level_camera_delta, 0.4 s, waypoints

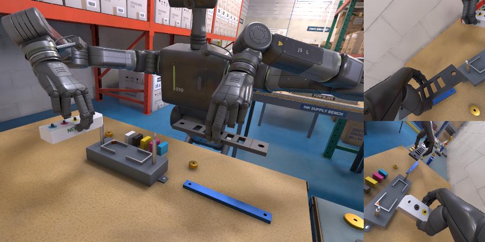R -234 205 444, 0 100 0, 86 0 -51, 38, tips 15 21 124, 24 73 125, 7 74 125, -10 43 56, -22 42 51. L 101 192 422, 0 100 -1, 46 1 89, 44, tips 15 -18 124, 24 -77 125, 7 -77 125, -10 -43 56, -22 -41 51. Base. Camera 1161, 3 38 93, 100 -9 0

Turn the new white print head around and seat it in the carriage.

R541485524501426500485t503533489i497483496m499482494r500500500l500500500 L500500500500500500485t503466490i499519496m499516496r500500500l500500500 B500500500
